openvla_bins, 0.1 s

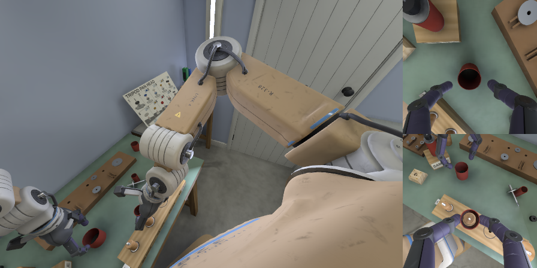R -187 237 415, -50 65 57, -7 -68 73, 26, tips 0 -22 145, 0 21 146. L -374 324 431, -1 73 68, -56 -57 60, 60, tips 0 39 146, 0 -38 147. Base. Camera 614, 0 -73 -69

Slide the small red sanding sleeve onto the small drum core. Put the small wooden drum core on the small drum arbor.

129 132 132 128 126 128 24 128 128 128 128 128 128 128 132 131 130 129 127 123 128 128 128 128 128 128 128 128 128
